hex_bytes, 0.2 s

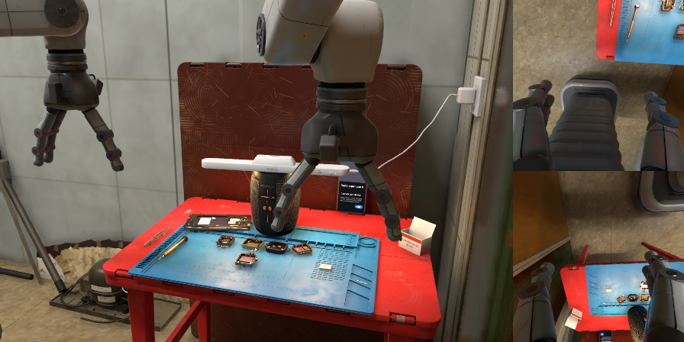R 101 227 525, 0 100 0, -96 0 28, 126, tips 0 -75 146, 12 74 147, -12 74 147. L -306 192 723, 0 100 0, 96 0 -28, 126, tips 0 75 145, 12 -74 147, -12 -74 147. Camera 419, 0 28 96, 100 0 0

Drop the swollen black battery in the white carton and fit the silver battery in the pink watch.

80C8018E58008008000008008008008008008008008008007FC8028E2800800800000800800800800800800800800800
